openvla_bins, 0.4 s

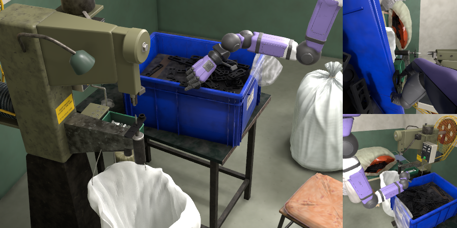R 74 -118 1982, -63 45 63, -37 54 -75, 21, tips 15 19 122, 15 76 123, 6 34 82, -8 31 78, -18 31 69. Base. Camera 1370, -4 -80 -59

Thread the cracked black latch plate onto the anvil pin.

149 131 120 128 128 128 59 128 128 128 128 128 128 128 129 132 128 128 128 128 128 128 128 128 128
